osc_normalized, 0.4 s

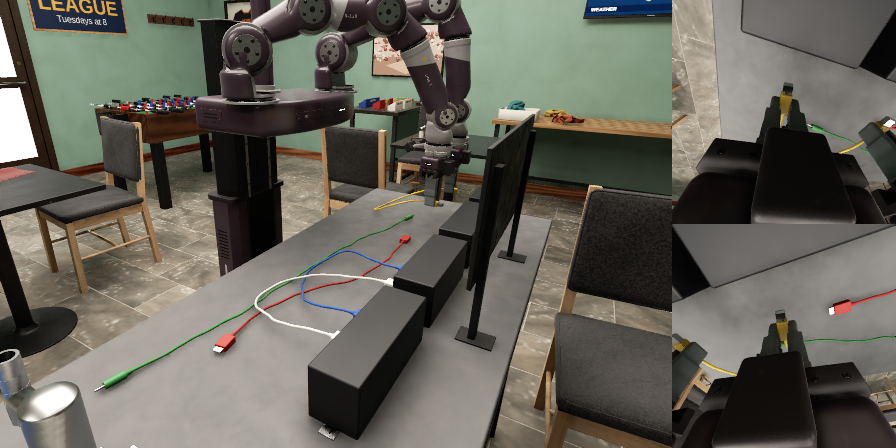R 420 100 86, -1 -1 -100, -10 -99 1, 14. L 425 250 84, 0 0 -100, 9 -100 0, 14. Base. Camera 729 -922 439, -47 80 -38, 86 51 1

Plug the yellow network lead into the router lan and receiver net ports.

[0.108, 0.061, -0.195, 0.006, 0.002, 0.120, 1.00, 0.105, 0.020, -0.194, -0.004, 0.001, -0.103, 1.00, 0.000, 0.000, 0.000]
